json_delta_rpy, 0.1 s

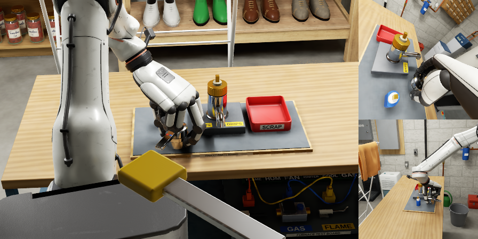R 531 -247 44, -1 0 -100, -67 -74 1, 47, tips 21 32 176, 35 99 178, 8 100 178, -15 61 80, -31 59 72. Camera -642 7 858, 82 -18 -54, -24 -97 -3

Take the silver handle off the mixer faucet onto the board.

{"arm": {"position": {"x": 0.1, "y": 0.1, "z": -0.5}, "grip": 0.23}}
